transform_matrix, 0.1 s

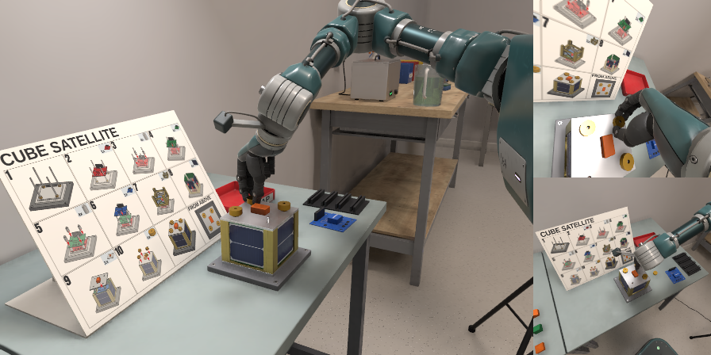R 511 -133 122, 0 1 -100, 65 -76 -1, 17, tips 16 31 124, 24 63 126, 6 63 125, -10 41 57, -22 41 52. Base. Camera 269 620 420, 26 -91 -31, -96 -27 -1
matrix: 0.757 0.653 -0.001 0.511 0.653 -0.757 0.007 -0.133 0.003 -0.006 -1.000 0.122; gripper: 0.017; thumb: 0.016 0.031 0.124; index: 0.024 0.063 0.126; middle: 0.006 0.063 0.125; ring: -0.010 0.041 0.057; little: -0.022 0.041 0.052
base: 0.000 0.000 0.000

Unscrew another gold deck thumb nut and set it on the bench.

matrix: 0.410 0.912 -0.002 0.511 0.912 -0.410 0.008 -0.134 0.007 -0.005 -1.000 0.122; gripper: 0.001; thumb: 0.015 0.042 0.122; index: 0.023 0.056 0.124; middle: 0.006 0.059 0.123; ring: -0.010 0.042 0.056; little: -0.021 0.041 0.052
